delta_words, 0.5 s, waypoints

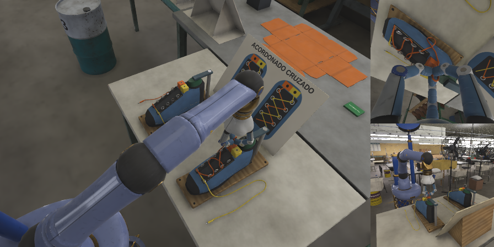R 156 679 446, 0 100 -1, 83 0 56, 0, tips 0 -7 133, 6 4 133, -8 5 133. Base. Camera 856, 0 79 61, 100 0 0

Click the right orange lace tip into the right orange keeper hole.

R right 1 down 13 away 1 open 6t500515488i482490482m519489482 B500500500
